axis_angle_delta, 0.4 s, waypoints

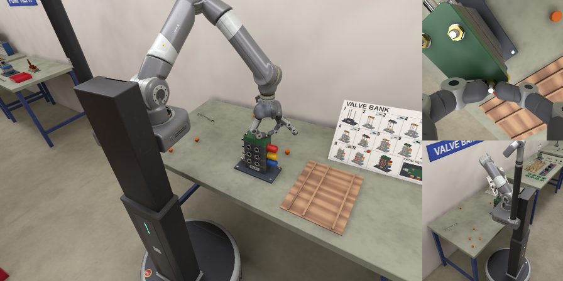R 342 -342 208, 0 0 -100, 71 -71 0, 7, tips 0 -18 159, 30 115 165, 0 13 161, -30 115 165. Base. Camera -505 -676 860, 65 49 -59, 53 -84 -12

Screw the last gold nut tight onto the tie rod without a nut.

position: 0.0 -0.1 0.0; rotation: 0.00 0.00 -1.00 40.7; gripper: 0.0; thumb: 0.0 0.9 -0.5; index: 0.0 -0.4 0.3; middle: 0.0 -1.3 -0.7; ring: 0.0 -0.4 0.3
base: 0.0 0.0 0.0
